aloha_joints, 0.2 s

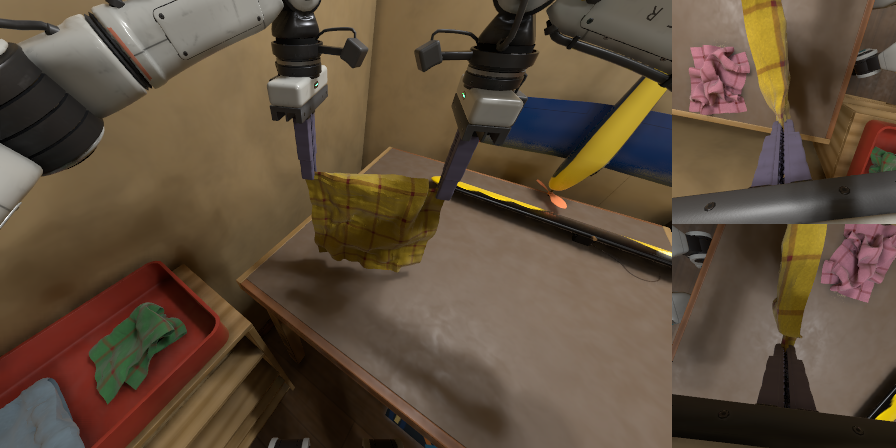R joints 109 38 -87 90 -75 105 -21, 476 -193 1066, 0 0 -100, 97 -25 0, 2. L joints 105 9 -83 59 98 -106 -52, 540 55 1066, 0 0 -100, -97 25 0, 3. Torso joints 336. Base. Head 0 45. Camera 151 0 1307, 71 0 -71, 0 -100 0
[1.828, 0.156, -1.441, 1.035, 1.704, -1.847, -0.913, 0.02, 1.900, 0.662, -1.513, 1.574, -1.308, 1.827, -0.367, 0.02, 0.336, 0.000, 0.000, 0.000, 0.002, 0.786]

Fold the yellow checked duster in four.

[1.831, 0.096, -1.446, 0.915, 1.686, -1.849, -0.976, 0.03, 1.896, 0.663, -1.517, 1.515, -1.326, 1.836, -0.428, 0.02, 0.336, 0.000, 0.000, 0.000, 0.005, 0.785]
